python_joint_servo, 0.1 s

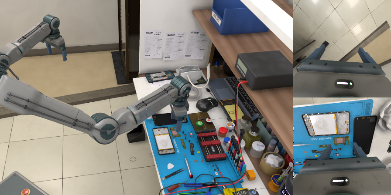R joints 39 34 55 26 -98 25, 638 -599 59, 0 0 -100, 70 72 0, 70. L joints 43 0 60 0 -103 0, 724 239 47, 0 0 -100, 0 100 0, 110. Torso joints 745. Camera -264 -1018 1040, 64 41 -65, 56 -83 3
right.servo_j([0.682, 0.602, 0.963, 0.461, -1.718, 0.437])
right.gripper.move(0.070)
left.servo_j([0.754, 0.000, 1.042, -0.001, -1.794, 0.001])
left.gripper.move(0.110)
torso.move(0.745)

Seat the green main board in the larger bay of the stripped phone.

right.servo_j([0.683, 0.606, 0.975, 0.464, -1.730, 0.440])
left.servo_j([0.755, 0.000, 1.053, -0.001, -1.807, 0.000])
torso.move(0.729)
